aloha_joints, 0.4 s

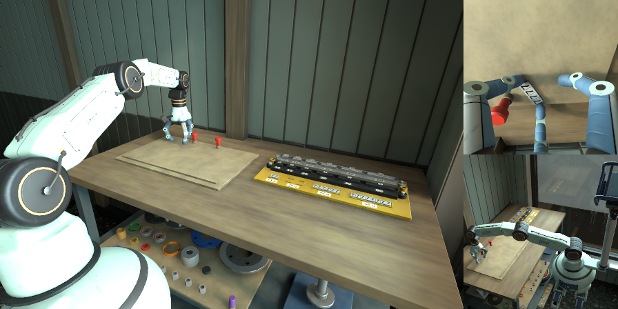R joints 76 60 40 11 78 -44, 148 -669 18, 1 0 -100, 82 -57 0, 63, tips 0 -39 141, 34 20 142, -34 19 141. Torso joints 166. Base. Camera -548 171 414, 43 -81 -40, -88 -47 0
[1.333, 1.045, 0.702, 0.201, 1.355, -0.772, 0.44, 0.000, -0.039, 0.141, 0.034, 0.020, 0.142, -0.034, 0.019, 0.141, 0.166, 0.000, 0.000, 0.000]

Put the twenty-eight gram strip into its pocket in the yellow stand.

[1.332, 1.049, 0.702, 0.201, 1.350, -0.772, 0.38, 0.000, -0.035, 0.135, 0.030, 0.018, 0.135, -0.030, 0.017, 0.135, 0.166, 0.000, 0.000, 0.000]
